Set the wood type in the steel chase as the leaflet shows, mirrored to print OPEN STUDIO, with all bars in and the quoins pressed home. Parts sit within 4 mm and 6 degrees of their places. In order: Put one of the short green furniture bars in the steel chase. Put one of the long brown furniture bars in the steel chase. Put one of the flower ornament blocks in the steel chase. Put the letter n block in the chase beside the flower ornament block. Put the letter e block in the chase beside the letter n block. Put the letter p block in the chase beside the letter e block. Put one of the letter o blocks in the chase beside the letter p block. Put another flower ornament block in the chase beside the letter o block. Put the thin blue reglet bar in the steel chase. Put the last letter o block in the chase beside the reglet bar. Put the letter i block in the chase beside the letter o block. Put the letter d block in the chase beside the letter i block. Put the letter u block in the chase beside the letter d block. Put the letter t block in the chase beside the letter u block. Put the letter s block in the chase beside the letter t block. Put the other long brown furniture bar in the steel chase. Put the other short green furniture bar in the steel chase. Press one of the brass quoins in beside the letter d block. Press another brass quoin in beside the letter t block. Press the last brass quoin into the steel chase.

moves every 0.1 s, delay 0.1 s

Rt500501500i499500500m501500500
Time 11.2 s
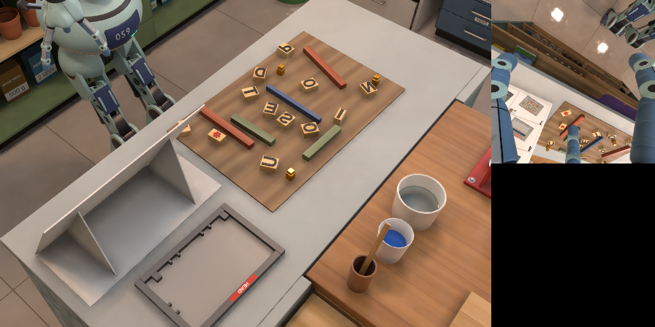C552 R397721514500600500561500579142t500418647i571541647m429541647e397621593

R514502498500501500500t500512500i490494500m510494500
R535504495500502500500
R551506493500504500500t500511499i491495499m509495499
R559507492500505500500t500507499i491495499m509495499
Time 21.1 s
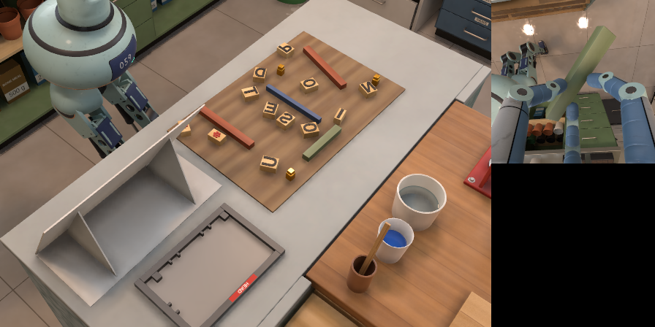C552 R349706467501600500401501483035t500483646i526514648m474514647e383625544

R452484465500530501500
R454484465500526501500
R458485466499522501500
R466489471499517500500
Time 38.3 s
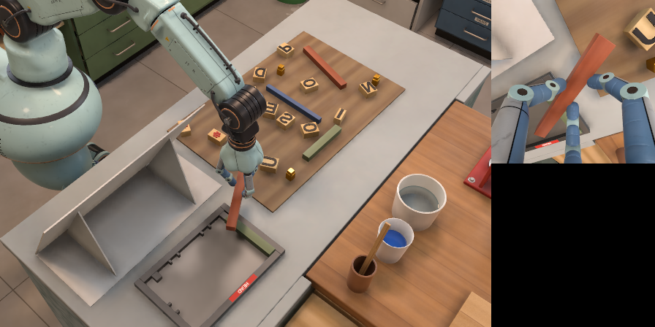C552 R500760441500600501598500478034t500482647i525514646m475514647e439660492

R487501444499527500500
R484502444499524499500
R483504446499521499500
R484506451500517500500
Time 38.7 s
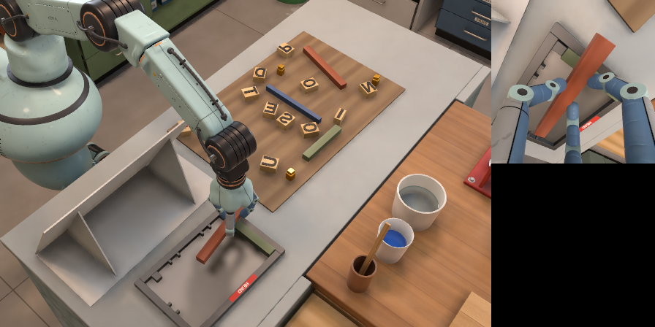C552 R494761416500600500582500443034t500482647i525514646m475514647e436672477

R489512462500510500500
R494517474499504500500
R498512488499501500500
hold
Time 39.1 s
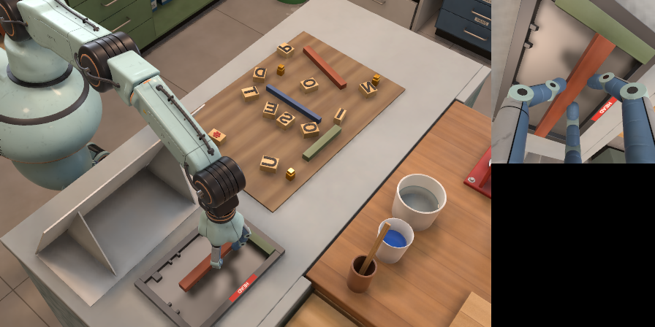C552 R490766402500600501574501432034t500482647i525514646m475514647e433689466

hold
hold
hold
R500506499500499500500
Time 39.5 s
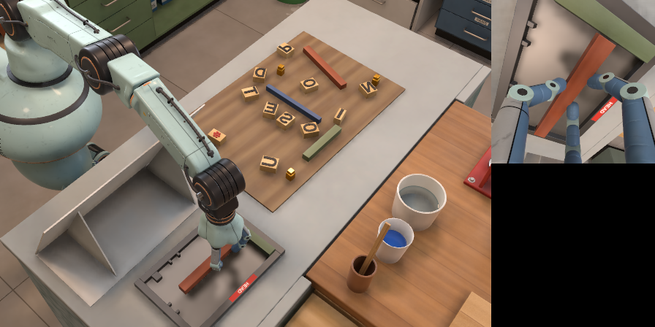C552 R490766402500600500574500432034t500482647i525514646m475514647e433691466

R500511499500498500500
R500513499
R501512500
R502508502
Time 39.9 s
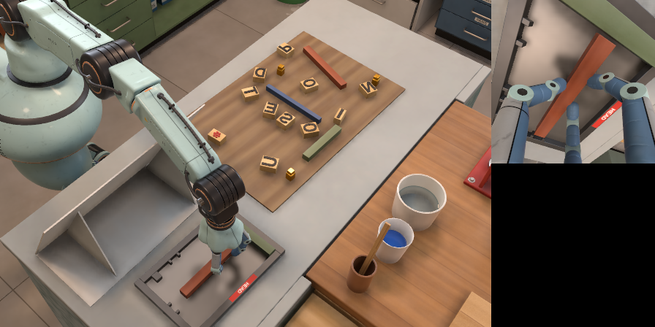C552 R490771401500600500575500434034t500482647i525514646m475514647e433694465

R502504503
R501502502
R501501501
hold
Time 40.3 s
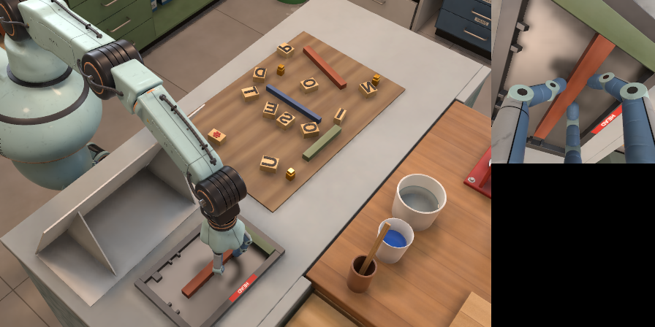C552 R491773402500600500575500434034t500482647i525514646m475514647e434694466

hold
Rt500488500i500500501m501501500
Rt500487498m501501499
Rt500489497i500501501
Rt500491499i500501500
Rt500499501
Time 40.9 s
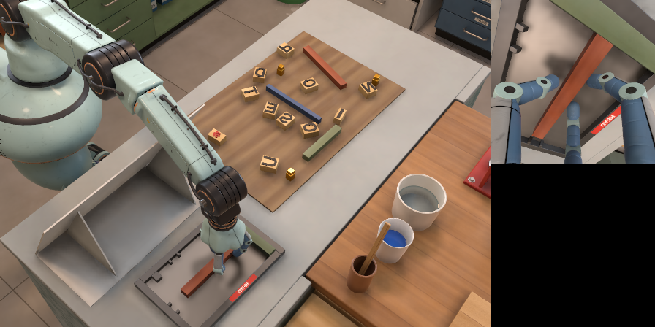C552 R491773402500600500575500434041t500470645i525514647m476514646e434694466

Rt500502502i500500499
Rt500505501
Rm499500501
hold
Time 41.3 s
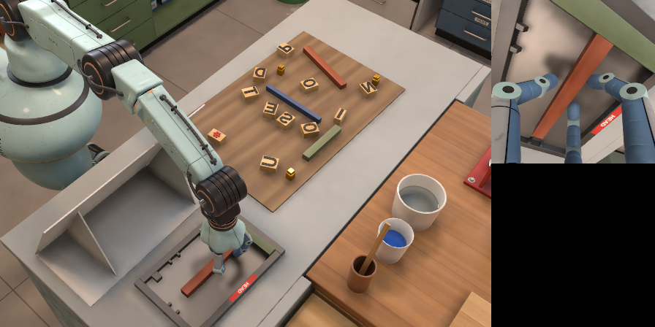C552 R491773402500600500575500434042t500470646i524514647m476515646e434694466

hold
hold
R497498498497500497500
R492496497493500492500
R490494497491500490500
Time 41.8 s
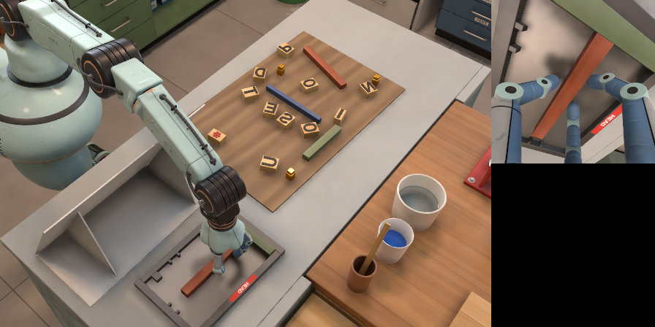C552 R491773402502600499575498434041t500472646i525514646m475515647e433691466

R491494496491500490500
R492495494491500491500
R494496493492500492500
R503497490495500495500
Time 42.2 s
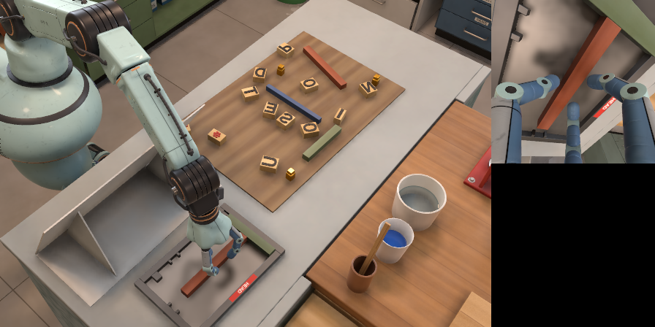C552 R487770399517598485573478435041t500472646i525515646m475515647e429672470

R513499486498500498500
R518501484
R517501485
R515500486
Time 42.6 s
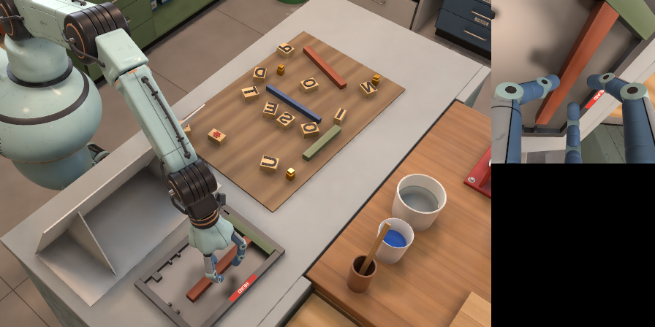C552 R491770394521596481572472436041t500472646i525515646m475515647e429675469

R514500487
R513501488
R511501490
R508500492
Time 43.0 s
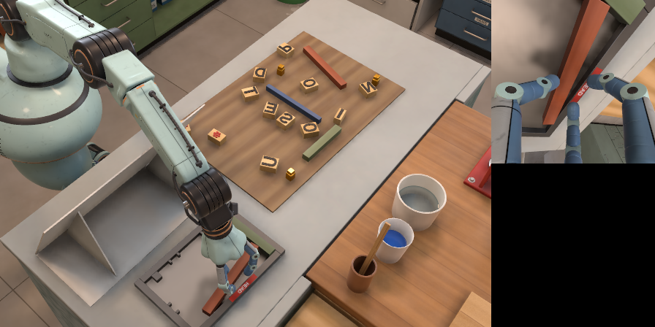C552 R497770388521596481572472436041t500472646i525515646m475515647e431688465

R506500494
hold
hold
R499500501t500500501
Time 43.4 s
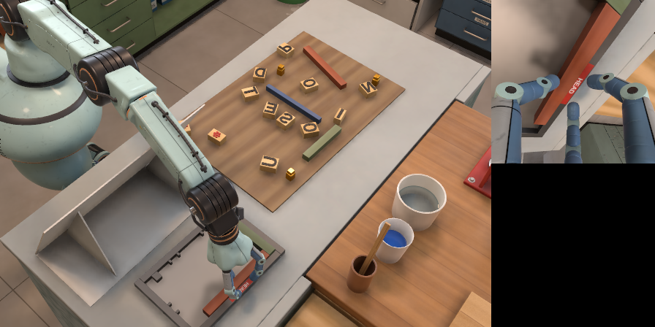C552 R500770386521596481572472436041t500472646i525515646m475515647e431696463

R497499503
R497493503
R498488501
R500491500
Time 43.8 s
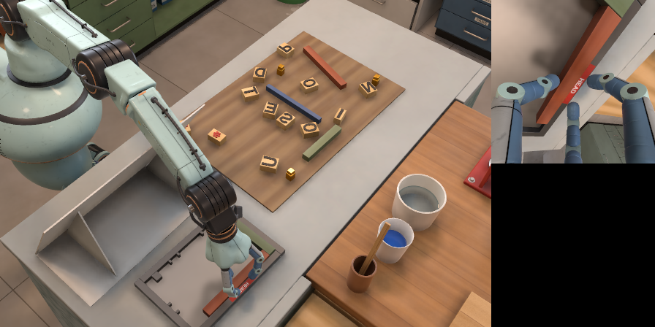C552 R499769387521596481572472437041t500471647i525515646m475515647e431692464

R500497500t500500499
hold
hold
R502485512
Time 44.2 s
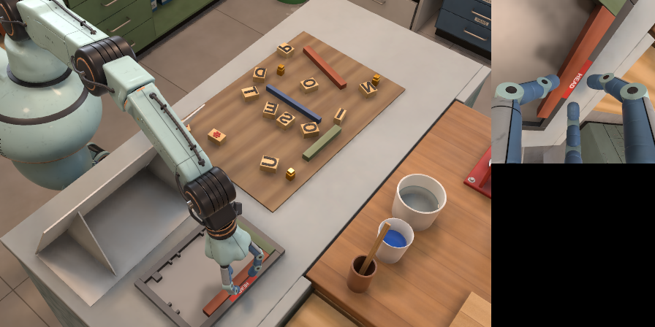C552 R499766387521596481572472436041t500472646i525515646m475515647e431690464

R505471526501499501500
R507474542502499502500
R509487553502499503500
R510495558503499504500
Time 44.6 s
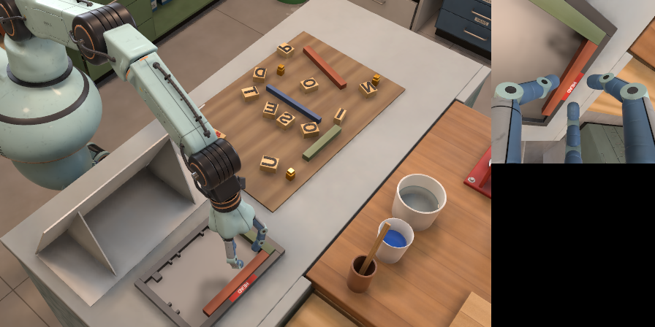C552 R501757401520596483573474437041t500471646i525515646m475515647e432676471

R508498558504499504500
R505499560505498505500
R502499559505498505500
R499499558504498505500
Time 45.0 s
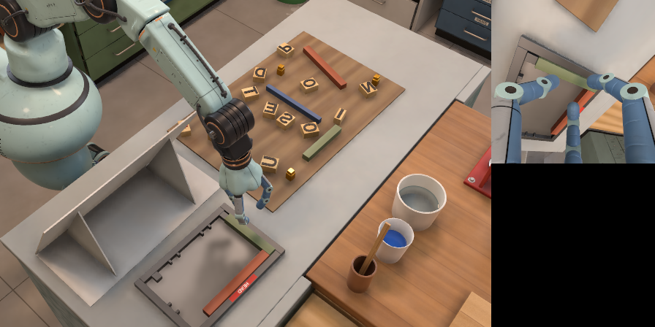C552 R504757426514598488576481437041t500471646i525515646m475515647e435661486

R496499560505498505500
R492498558505499505500
R489498558505499505500
R486499557504498505500
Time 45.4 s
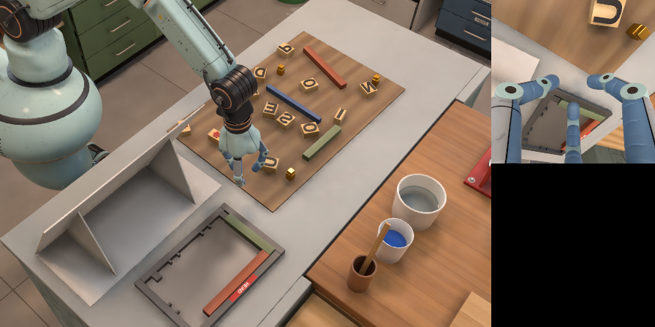C552 R500756452508599494578490438041t500471646i525515646m475515647e435651499

R483500557504498505500
R482500555504499504500
R482502552503499503500
R486508540502499502500
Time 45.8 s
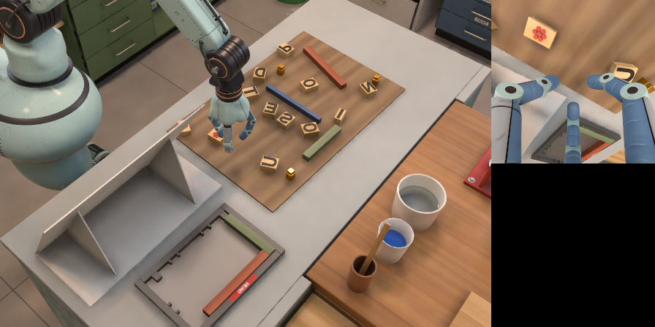C552 R493756477502600498580497440041t500471646i525515646m475515647e432642511

R490513527
R495510514501500501500
hold
hold
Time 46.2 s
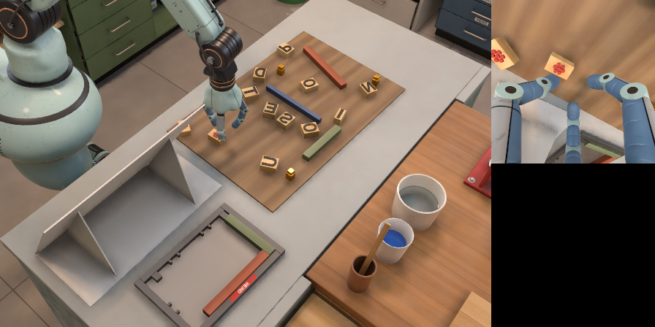C552 R489760487501600499580499440041t500471646i525515646m475515647e431640517

hold
Rt500476501i492495502m508495502
Rt500475501
Rt500475500i492495502m509495501
Rt500488499i489494499m512493498
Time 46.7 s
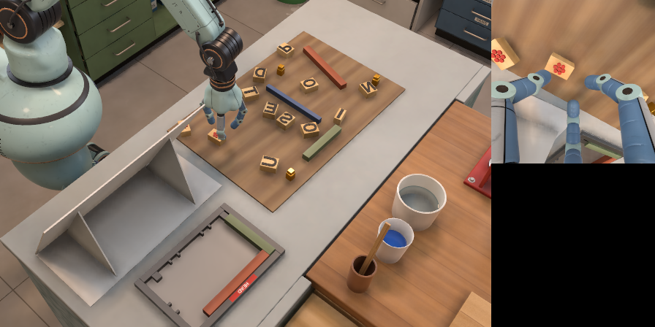C552 R489760487500600500580499440046t500454648i520512648m479512649e431640517

Ri491494498
Ri493496498
hold
hold
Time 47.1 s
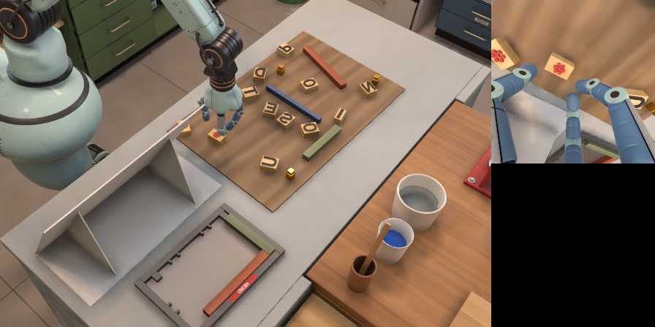C552 R489760487500600500580499440038t500442647i510506647m490506647e431640517

hold
R500513500
R500526500
R500527500
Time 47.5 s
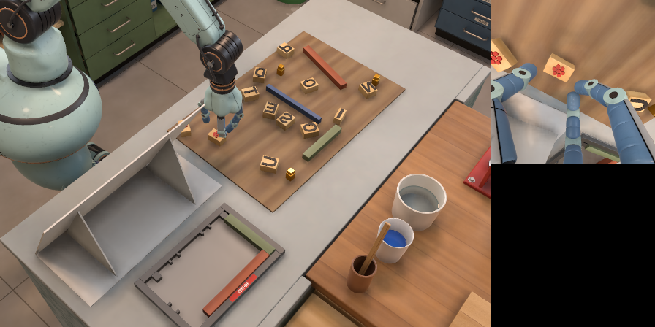C552 R489764487500600500580500440036t500442647i509505647m491505647e432641517

R500521500
R500512500
hold
R500500500
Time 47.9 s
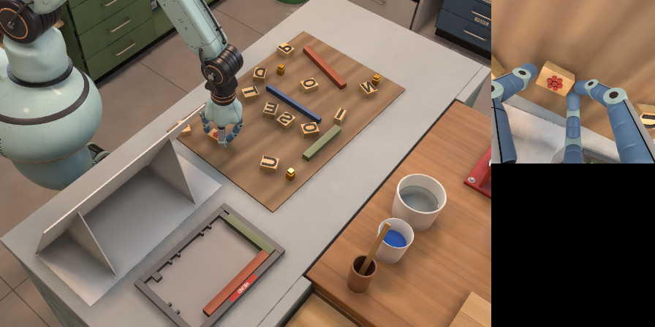C552 R489771487500600500580500440036t500442647i509505647m491505647e436646515

hold
Rt500511500
hold
hold
Rt500506500
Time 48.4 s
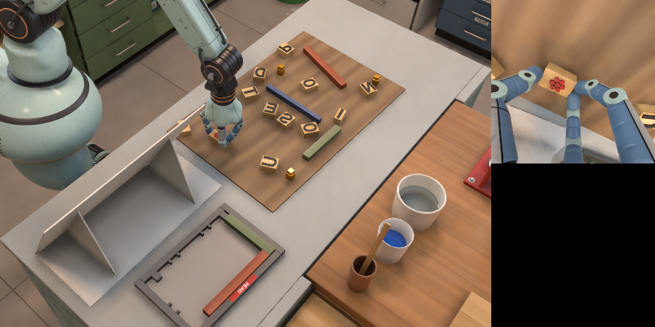C552 R489771487500600500580499440031t500450647i509506647m491506647e436646515

Rt500508499i499498499m500499499
Rt500510499i499497499m500498499
Rt500511498i499496499m500496498
Rt500511498i499494498m501494498
Rt500511498i499492498m501493498
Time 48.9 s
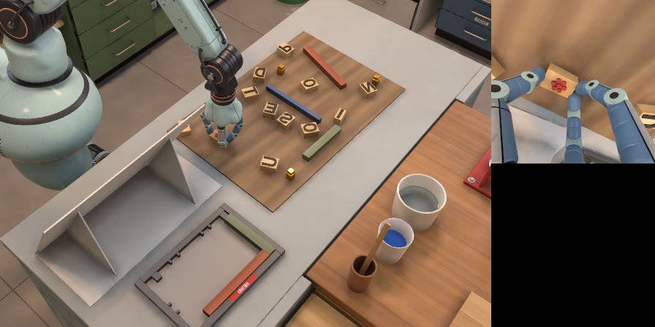C552 R489771487500600500580499440030t500453647i509507647m491507647e436646515

hold
hold
R504482492
R509466483500501500500
R516470469499501499500
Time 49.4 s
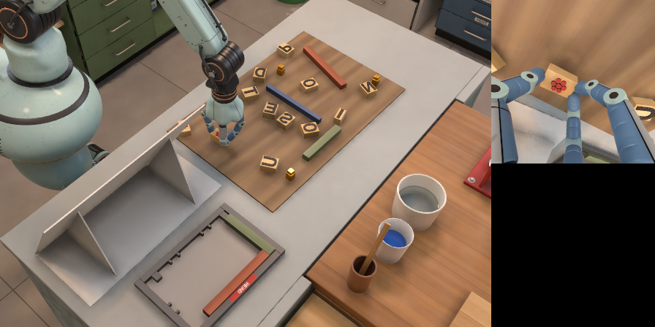C552 R490766484501600499580499440030t500453646i509506647m491506646e435644515

R523482457498501498500
R526491449498502497500
R524496447497502496500
R521498446496502496500
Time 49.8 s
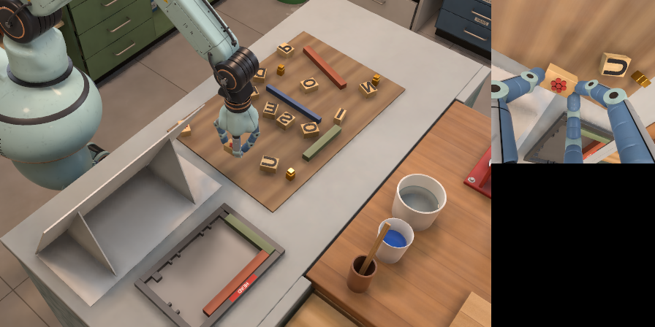C552 R500758465504600497578495438030t500453646i509506647m491506646e436648507

R518499445496502495500
R515500444496502495500
R511500442496502495500
R507500441496502495500
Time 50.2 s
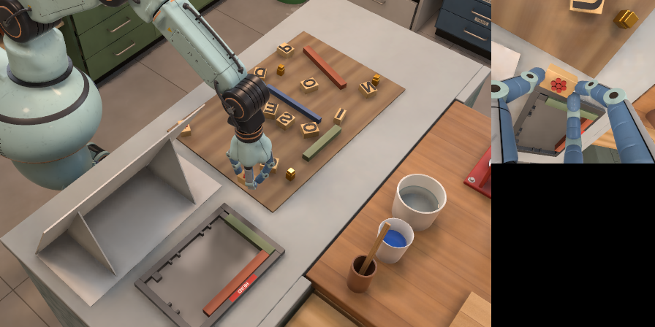C552 R508758441510599492576487436030t500453646i509506647m491506646e439658495

R503500442496502496500
R499501442496502496500
R496505445496502497500
R496512459498501498500
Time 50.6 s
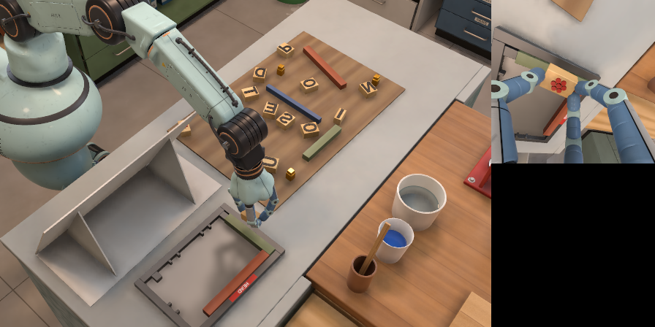C552 R509758416515598487573480435030t500453646i509506647m491506646e438671481

R497517473
R499512488499500499500
R500504497
hold
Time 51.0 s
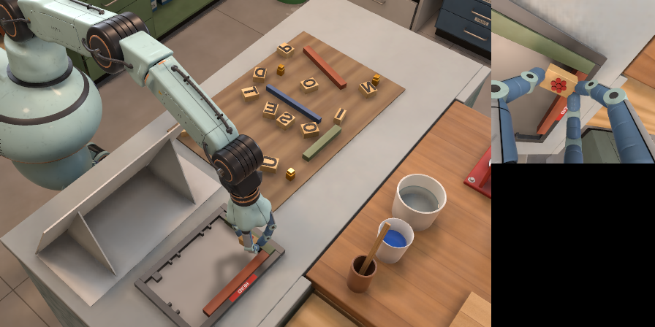C552 R508763406516598486573479435030t500453646i509506647m491506646e437683473

hold
R500506499500500498500
R499511499500499497500
R499513500
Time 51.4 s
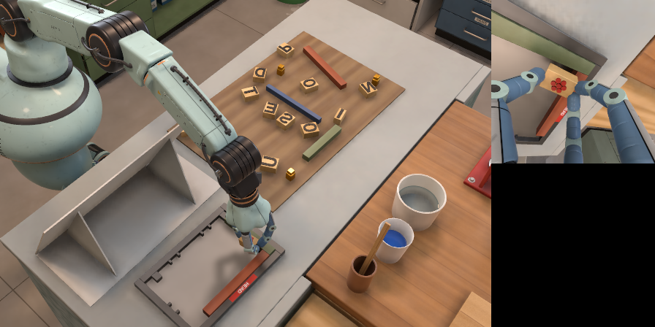C552 R508765405518597486572477435030t500453646i509506647m491506646e437682473

R500512500500500499500
R501509501
R501504501
R502502500
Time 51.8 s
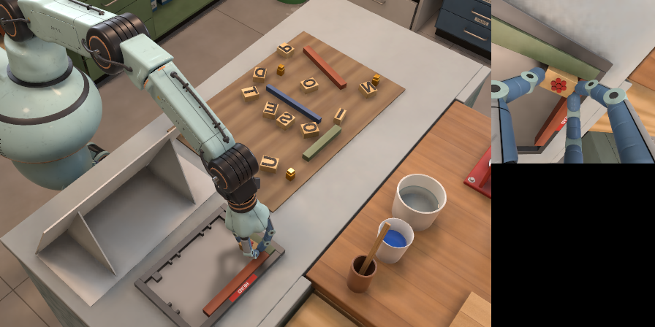C552 R508769406519597486572476435030t500453646i509506647m491506646e437683473

R503501499
hold
hold
hold
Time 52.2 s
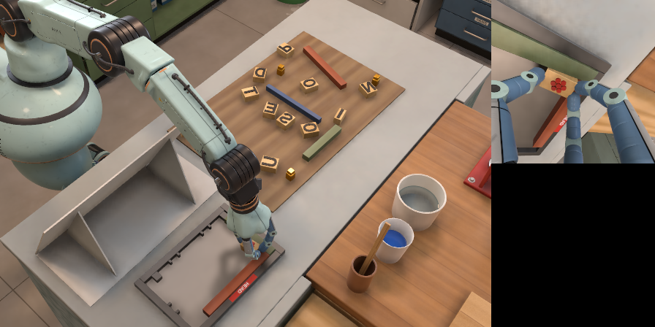C552 R509769405519597486572476435030t500453646i509506647m491506646e438685473

Rt500483499i500498499m501498500
Rt500473497i500497499m501497500
Rt500470495
Rt500489498i499500500m500500501
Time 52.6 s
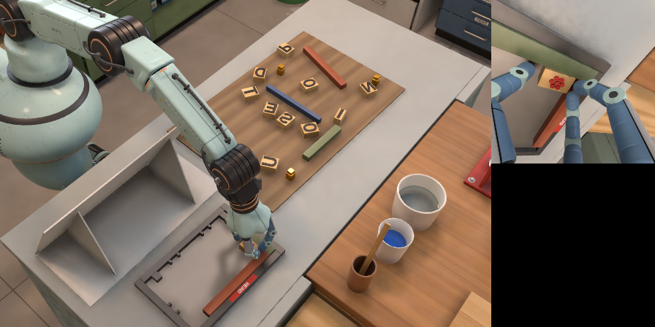C552 R509769405519597486572476435041t500434645i509504646m492504646e438685473

Rt500509502i500501500m500501500
Rt500516504
Rt500513503
Ri500501501
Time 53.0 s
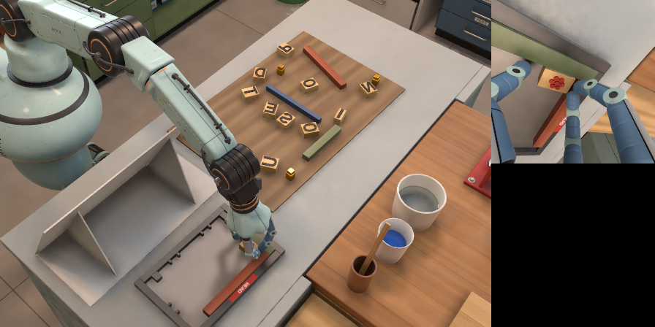C552 R509769405519597486572476435038t500437646i509504646m492504647e438685473

Rt500503500
hold
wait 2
R501501499501500500500
R503501498501499501500
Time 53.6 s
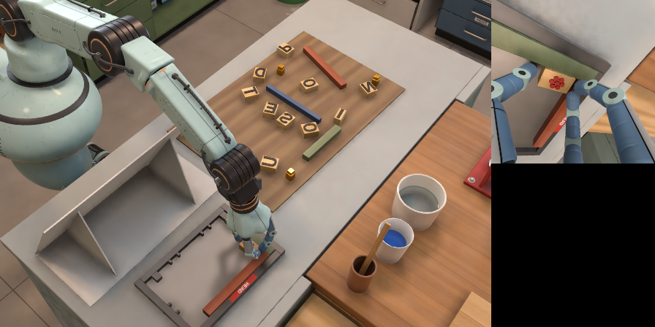C552 R509769405519597486572476435035t500442647i509505647m492504646e438685473

R505501496
R506501496500500500500
R504500497
hold
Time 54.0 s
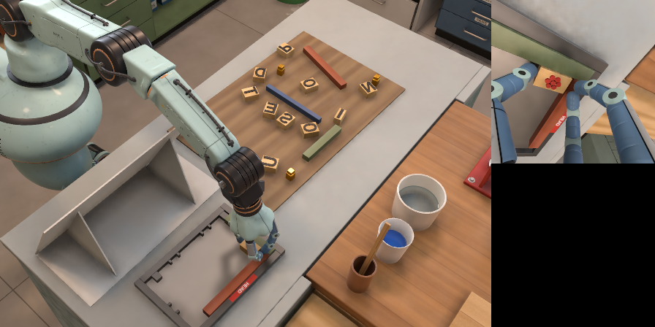C552 R511770404519597487573477435035t500442647i509505647m492504646e438691471

hold
hold
R497499501
R495496502
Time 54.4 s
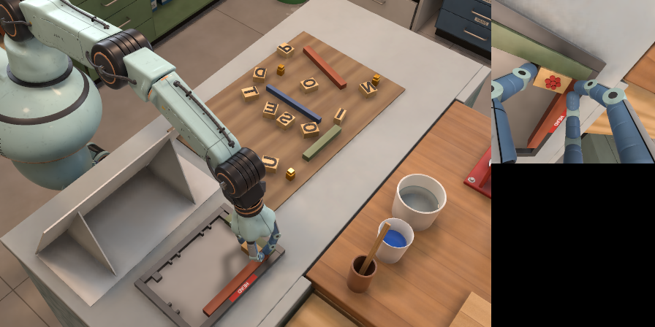C552 R511770404519597487573477435035t500442647i509505647m492504646e438692471

R496490502
R498484502501502500500
R497476501506508499500
R494471501511516497500
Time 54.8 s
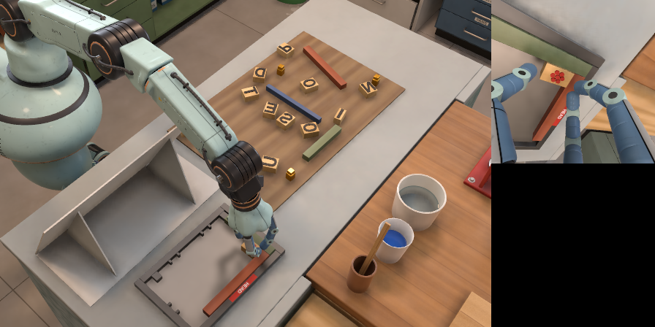C552 R510764405519597488571478433035t500442647i509505647m492504646e437686472

R488476502517525495500
R483485504520530492500
R479490504520531489500
R478492506518528489500
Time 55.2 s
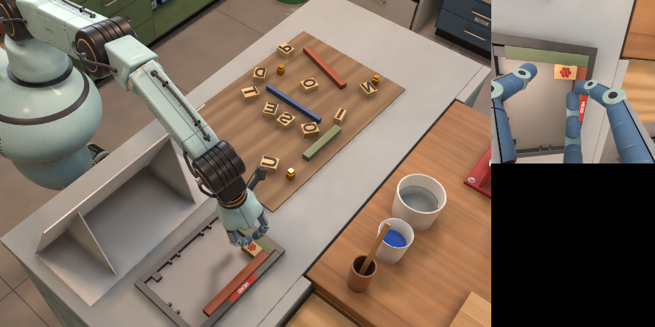C552 R504755406527596504538493408035t500442647i509505647m492504646e433682469

R485495504511517493500
hold
hold
hold
